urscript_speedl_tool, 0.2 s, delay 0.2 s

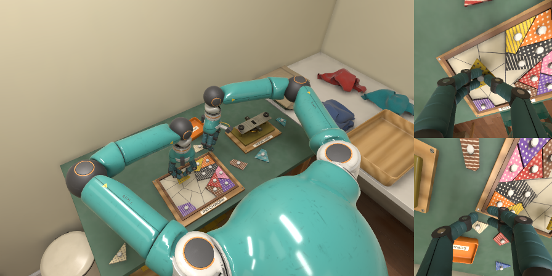R 13 804 714, -3 100 -5, -49 -6 -87, 15, tips 0 -17 146, 12 15 147, -12 15 147. L -97 810 576, -6 100 0, 99 6 11, 4, tips 0 10 144, 12 -10 146, -12 -12 146. Base. Camera 882, -1 73 68, 100 1 0

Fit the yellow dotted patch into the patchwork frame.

speedl(in_tool([-0.004, -0.002, 0.004, -0.01, 0.01, 0.00]), a=5) # right
rq_move(223) # right
set_thumb([0.000, 0.000, 0.000]) # right
set_index([0.000, 0.000, 0.000]) # right
set_middle([0.000, 0.000, 0.000]) # right
speedl(in_tool([-0.119, 0.163, 0.023, 0.00, 0.00, 0.13]), a=5) # left
rq_move(255) # left
set_thumb([0.000, 0.000, 0.000]) # left
set_index([0.000, 0.000, 0.000]) # left
set_middle([0.000, 0.000, 0.000]) # left
set_base([0.000, 0.000, 0.00])
